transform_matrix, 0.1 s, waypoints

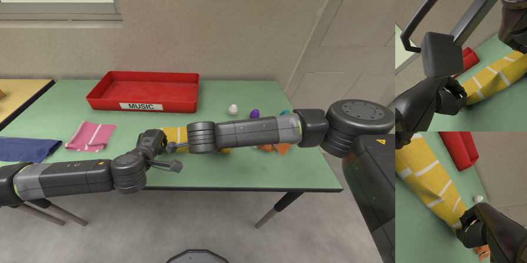R 491 -76 44, 1 -41 -91, 100 -1 1, 0, tips 16 44 121, 21 58 125, 4 57 124, -13 54 122, -28 56 109. L 494 125 49, 41 -6 -91, -91 2 -42, 0, tips 16 -44 123, 22 -55 126, 4 -54 124, -13 -49 121, -28 -52 109. Base. Head 0 40. Camera 141 1 513, 68 0 -74, 0 -100 0
right matrix: 0.011 1.000 0.007 0.491 0.913 -0.007 -0.409 -0.076 -0.409 0.011 -0.913 0.044; gripper: 0.000; thumb: 0.016 0.044 0.121; index: 0.021 0.058 0.125; middle: 0.004 0.057 0.124; ring: -0.013 0.054 0.122; little: -0.028 0.056 0.109
left matrix: -0.042 -0.909 0.415 0.494 -0.998 0.018 -0.063 0.125 0.050 -0.416 -0.908 0.049; gripper: 0.000; thumb: 0.016 -0.044 0.123; index: 0.022 -0.055 0.126; middle: 0.004 -0.054 0.124; ring: -0.013 -0.049 0.121; little: -0.028 -0.052 0.109
base: 0.000 0.000 0.000
head: 0.001 0.698

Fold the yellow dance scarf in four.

right matrix: 0.008 1.000 0.001 0.463 0.918 -0.007 -0.397 -0.076 -0.397 0.004 -0.918 0.024; thumb: 0.016 0.049 0.119; index: 0.020 0.053 0.123
left matrix: -0.043 -0.910 0.413 0.466 -0.998 0.018 -0.063 0.125 0.050 -0.415 -0.909 0.030; thumb: 0.016 -0.052 0.119; index: 0.020 -0.048 0.123; middle: 0.004 -0.052 0.123; little: -0.027 -0.052 0.109
base: 0.000 -0.001 0.000
head: 0.013 0.698
